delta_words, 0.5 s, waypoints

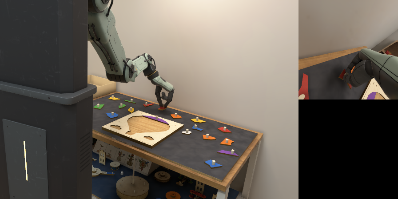R 118 519 1479, 0 100 0, 100 0 -5, 0, tips 19 43 148, 21 70 150, 8 52 82, -13 49 72. Base. Camera 579, 2 32 95, 100 -8 0

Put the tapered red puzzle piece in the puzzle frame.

R up 7 near 1 tipaway 0t501505499i500495498m500501496r500502497 B500500501
